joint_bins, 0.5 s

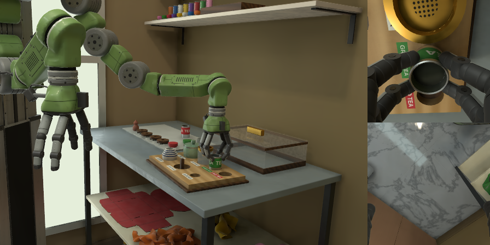R joints 36 -41 72 85 111 159 -15, 323 -373 209, 0 0 -100, 0 100 0, 126, tips 18 -74 147, 18 74 147, -18 74 147, -18 -74 147. L joints -2 27 11 54 145 111 0, 598 176 69, 1 -1 -100, 83 56 0, 19, tips 19 18 146, 18 -17 146, -18 -21 146, -18 22 146. Torso joints 842. Base. Camera 706 -1048 429, -18 96 -19, 98 19 3

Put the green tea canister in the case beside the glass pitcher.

128 128 128 128 128 128 128 255 128 128 128 128 128 128 128 128 128 128 128 128 128 129 126 126 130 125 130 9 128 130 128 128 126 129 128 125 129 128 131 130 128 128 128 128
